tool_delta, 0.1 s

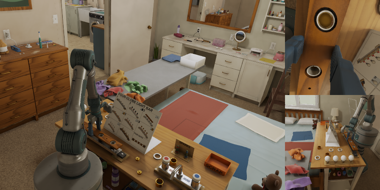R -240 983 1317, 7 99 10, 61 -12 78, 57. Base. Camera 1863, 3 46 89, 100 -7 0

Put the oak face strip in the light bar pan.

R500500502500500500489 B500500500
